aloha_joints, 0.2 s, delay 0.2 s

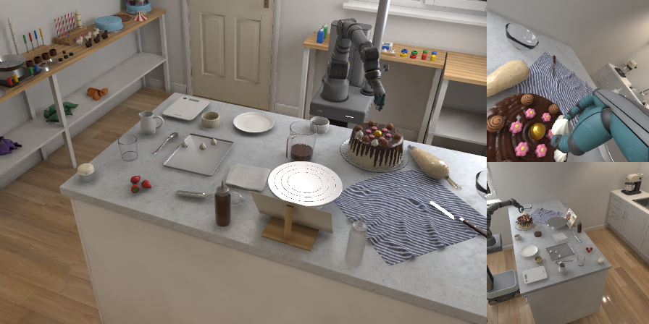R joints -13 16 17 81 2 47 -4, 505 266 240, -4 6 -100, 85 53 0, 14, tips 13 22 105, 13 58 105, 5 38 54. Torso joints 576. Base. Camera 2346 408 1162, -76 -31 -57, -38 92 1
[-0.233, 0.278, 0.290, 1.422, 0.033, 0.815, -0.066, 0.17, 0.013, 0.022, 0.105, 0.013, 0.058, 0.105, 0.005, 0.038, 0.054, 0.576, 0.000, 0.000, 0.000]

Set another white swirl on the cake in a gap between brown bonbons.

[-0.233, 0.736, 0.384, 0.980, 0.219, 0.858, -0.128, 0.00, 0.013, 0.028, 0.103, 0.014, 0.052, 0.104, 0.005, 0.038, 0.054, 0.576, 0.000, 0.000, 0.000]
